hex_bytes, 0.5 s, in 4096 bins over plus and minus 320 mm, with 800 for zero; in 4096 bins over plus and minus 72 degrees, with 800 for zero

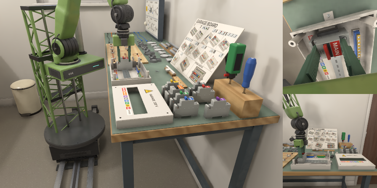R -95 318 1053, 0 100 0, 98 0 19, 44. Base. Camera 377, 0 45 90, 100 0 0

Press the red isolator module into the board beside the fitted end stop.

8008007C080080080077D800800800
